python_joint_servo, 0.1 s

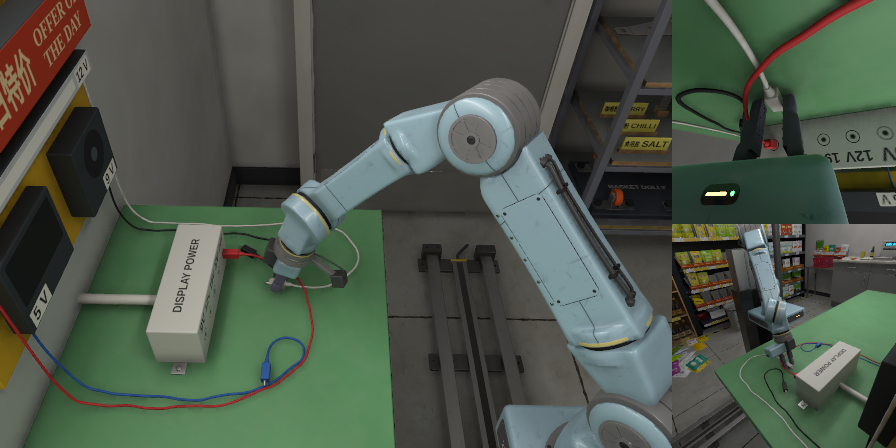R joints 47 43 17 100 -8 23 -36, 557 -313 19, 35 -3 -94, 7 100 0, 21. Torso joints 445. Camera 450 359 821, 0 -72 -70, -100 -2 1
arm.servo_j([0.828, 0.754, 0.301, 1.752, -0.147, 0.404, -0.634])
arm.gripper.move(0.021)
torso.move(0.445)

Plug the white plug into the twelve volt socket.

arm.gripper.move(0.000)
